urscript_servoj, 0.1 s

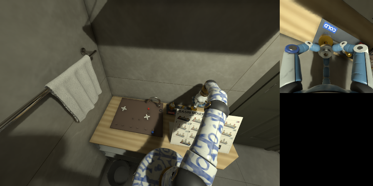R joints 29 72 18 39 -17 72 -104, 654 -242 116, -1 2 -100, 5 100 2, 34, tips 0 -26 132, 22 12 132, -21 12 132. Torso joints 526. Base. Camera 20 165 833, 70 13 -71, 18 -98 0
servoj([0.4991, 1.2480, 0.3213, 0.6886, -0.3009, 1.2561, -1.8175])
rq_move(194)
set_thumb([0.000, -0.026, 0.132])
set_index([0.022, 0.012, 0.132])
set_middle([-0.021, 0.012, 0.132])
set_torso([0.526])
set_base([0.000, 0.000, 0.0000])

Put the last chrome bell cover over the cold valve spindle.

servoj([0.4980, 1.2656, 0.3188, 0.6881, -0.3029, 1.2382, -1.8175])
rq_move(221)
set_thumb([0.000, -0.024, 0.131])
set_index([0.019, 0.010, 0.131])
set_middle([-0.018, 0.010, 0.131])
set_base([0.000, 0.000, 0.0001])
